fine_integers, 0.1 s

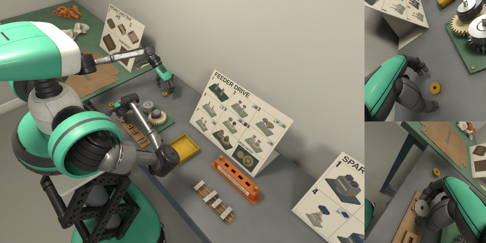R 278 157 22, 1 1 -100, -1 100 1, 34, tips 15 19 125, 23 69 125, 6 67 126, -10 41 66, -21 39 59. L 564 170 50, 1 -1 -100, -17 99 -1, 68, tips 15 -5 124, 24 -88 126, 6 -88 126, -10 -40 66, -22 -39 59. Base. Camera -30 -687 938, 43 51 -75, 76 -65 0
27821,15687,2250,-136,31349,159,3391,1473,1884,12466,2348,6866,12520,588,6684,12567,-1026,4063,6605,-2110,3910,5915,56407,17048,4986,-2696,31235,-132,6794,1527,-531,12445,2419,-8820,12560,601,-8831,12583,-971,-4009,6565,-2157,-3932,5940,0,0,0

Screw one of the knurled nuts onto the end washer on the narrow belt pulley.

27797,15646,2276,-134,31351,157,1672,1576,3203,12212,2302,6208,12423,588,6404,12414,-1026,4063,6405,-2110,3910,5715,56408,17045,4988,-2696,31234,-129,6783,1529,-532,12449,2417,-8766,12558,606,-8775,12583,-973,-4015,6549,-2140,-3915,5943,-5,-8,-1
